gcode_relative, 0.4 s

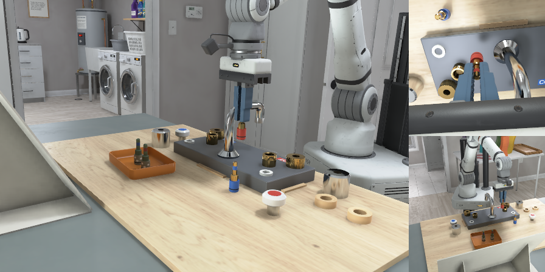R 510 281 951, 0 0 -100, 41 -91 0, 7. Camera 765 1055 1117, -21 -94 -26, -98 21 3

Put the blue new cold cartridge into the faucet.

G91 G1 X-53.0 Y16.0 Z-12.5 A0.0 B0.0 C0.0 S0.4
